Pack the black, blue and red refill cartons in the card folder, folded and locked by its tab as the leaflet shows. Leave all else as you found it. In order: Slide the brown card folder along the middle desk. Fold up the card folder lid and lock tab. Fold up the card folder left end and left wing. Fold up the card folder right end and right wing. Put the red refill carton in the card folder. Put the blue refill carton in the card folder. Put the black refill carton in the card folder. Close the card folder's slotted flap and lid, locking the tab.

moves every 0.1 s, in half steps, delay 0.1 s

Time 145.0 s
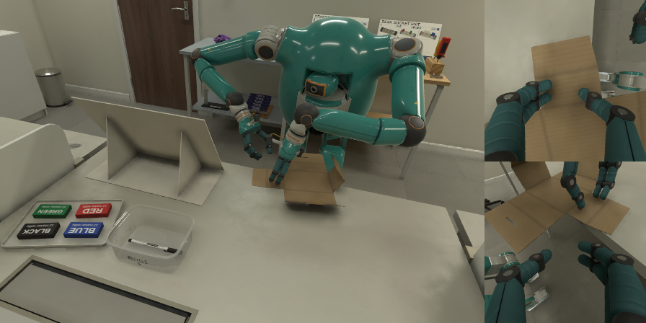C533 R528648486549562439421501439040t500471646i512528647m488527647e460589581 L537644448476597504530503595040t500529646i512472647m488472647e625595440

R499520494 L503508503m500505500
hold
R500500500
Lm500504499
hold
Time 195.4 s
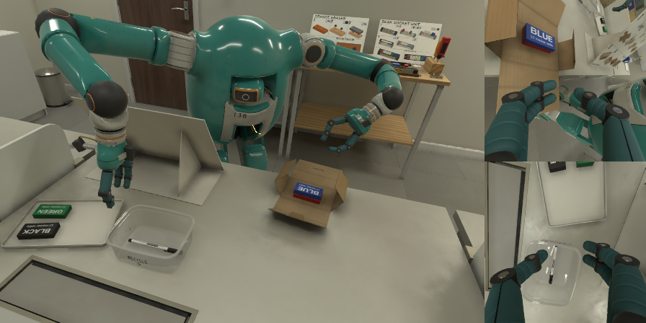C533 R428615387486599500501500600054t500464646i512535647m488535647e391536443 L578618461423561483437432537026t500522646i512479646m488479646e643581543

R393526494498492502500
R392528496500492502500
R392530496500492502500
R392530498500492502500
R396532499500492500500
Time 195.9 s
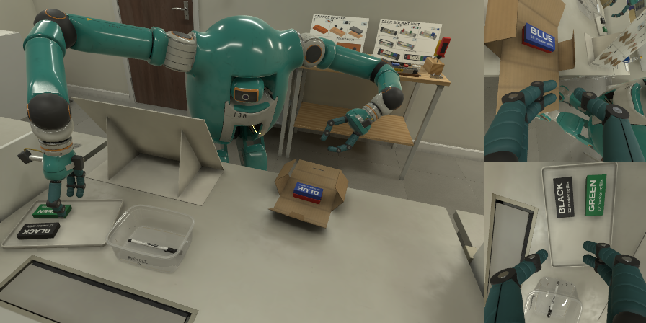C533 R399623385486599499493500600054t500464646i512535647m488535647e384538452 L578618461423562483437432537026t500522646i512479646m488479646e643581543

R394532498498494500500
R418526500498496502500
R461512499
R492502498500498502500
hold
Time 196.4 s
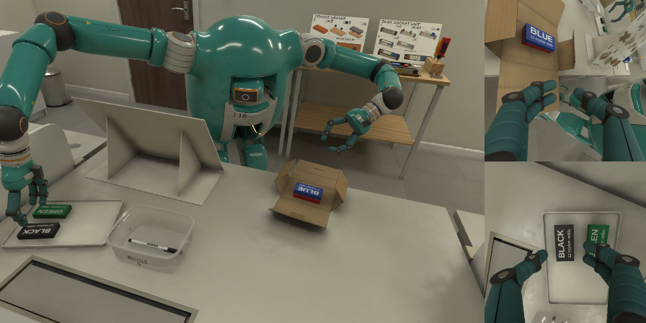C533 R377630385487599498489500599054t500464646i512535647m488535647e383539454 L578618461423562483437432537026t500522646i512479646m488479646e643581543

hold
hold
hold
hold
R502528500
R502554500
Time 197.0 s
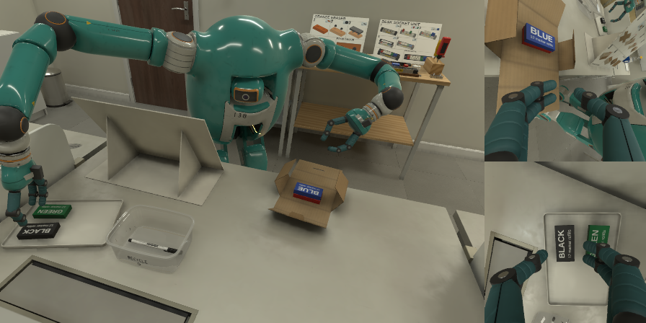C533 R377630385486599498488500599054t500464646i512535647m488535647e383539454 L578618461423562483437432537026t500522646i512479646m488479646e643581543

R500560500
R500550500
R500540500
R500528500
R500516500
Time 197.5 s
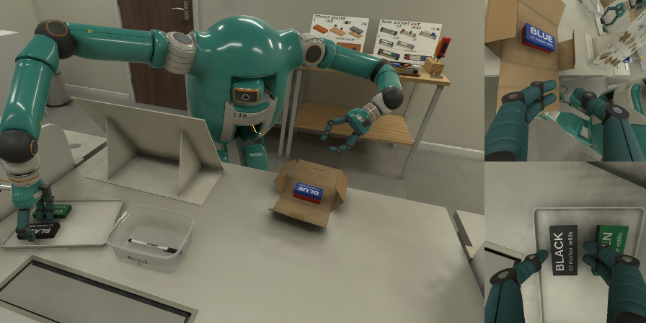C533 R377644385486599499488500599054t500464646i512535647m488535647e386543448 L578618461423562483437432537026t500522646i512479646m488479646e643581543

hold
hold
Rt500504500i500495500m500496500
Rt500512500i500488500m500488500
Rt500512500i500487500
Rt500505500i500494500m500488500
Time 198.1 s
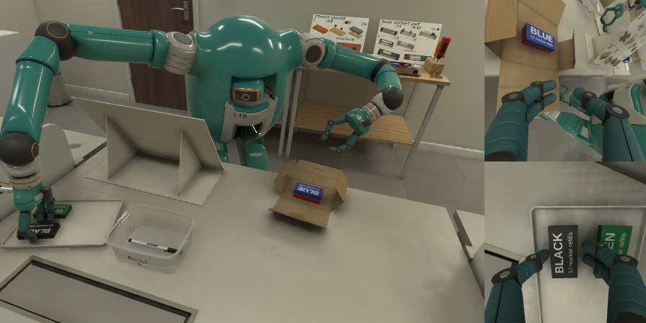C533 R377645385486599499488500599046t500469646i512531647m488533646e386544447 L578618461423562483437432537026t500522646i512479646m488479646e643581543

Rt500502499i500497499m500501500
Rt500507498i500494498m500499499
Rt500512496i500491497m500496498
Rm500494498
R500498500t500512497i500489497m500493499
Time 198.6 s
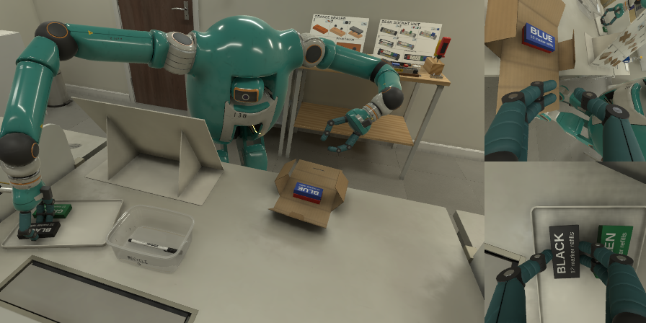C533 R377645385486599499488500599038t500473645i512527647m488528646e386544447 L578618461423562483437432537026t500522646i512479646m488479646e643581543

R500478500t500511497
R500452500
R500430502
R500426502
R500452502
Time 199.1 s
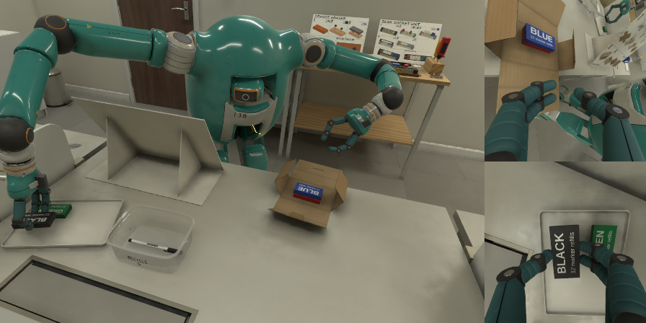C533 R377634385486599498488500599037t500473645i512527647m488528646e384541452 L578618461423562483437432537026t500522646i512479646m488479646e643581543

R500484500
R500498498
hold
R508498500500502500500
R544484504500504498500
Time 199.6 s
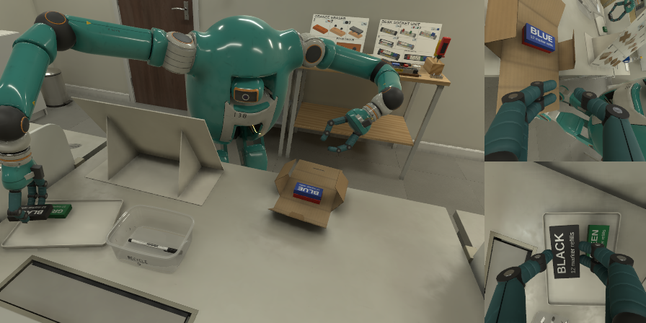C533 R377630385486599498488500599037t500473645i512527647m488528646e383539454 L578618461423562483437432537026t500522646i512479646m488479646e643581543

R584466509500506498500
R604460512500506500500
R606460512500506500500
R606462512502508498500
R608464512502508498500
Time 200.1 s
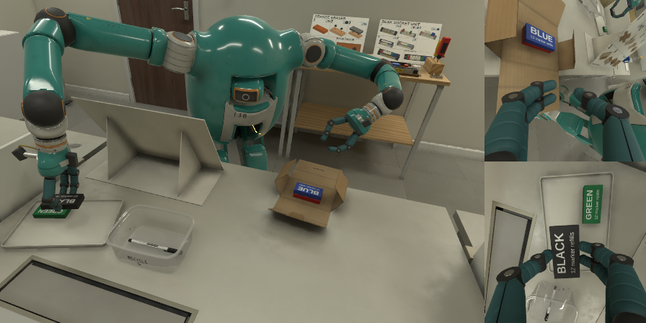C533 R400620388486599499493501600037t500473645i512527647m488528646e383537455 L578618461423562483437432537026t500522646i512479646m488479646e643581543

R608468512502508500500
R608470514500508500500
R609470517500508498500e525494465
R609472519502508498500e530492458
R611474517502508498500e538492451
